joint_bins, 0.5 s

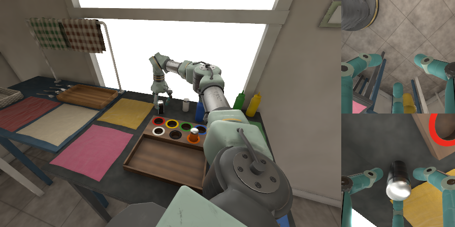R joints 95 63 -99 56 -119 106 95, 510 -592 66, 0 0 -100, 71 70 0, 54, tips 0 -35 147, 30 17 146, -30 17 146. L joints 101 58 -79 114 -127 136 98, 420 300 199, 0 0 -100, 0 100 0, 58, tips 0 37 146, 32 -19 147, -32 -19 147. Torso joints 277. Base. Head -55 38. Camera 75 -72 525, 45 -65 -62, -82 -57 0

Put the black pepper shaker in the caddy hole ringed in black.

127 128 128 127 128 127 128 97 128 128 128 128 128 128 128 128 128 128 128 128 128 128 128 128 103 128 128 128 128 128 128 128 128 128 128 128 128 128 128 128
